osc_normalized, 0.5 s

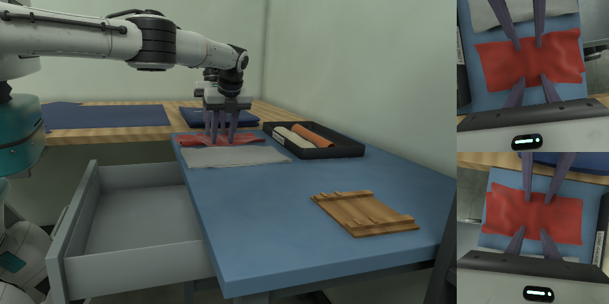R 600 99 838, 4 37 -93, 99 -12 0, 41. L 612 194 837, -3 -26 -97, -99 12 0, 42. Base. Camera 274 -734 1087, 37 88 -31, 93 -38 3

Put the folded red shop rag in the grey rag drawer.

[0.006, 0.000, 0.046, -0.005, 0.008, 0.002, 0.12, 0.000, -0.001, 0.048, 0.000, -0.004, 0.001, 0.12, 0.000, 0.000, 0.000]
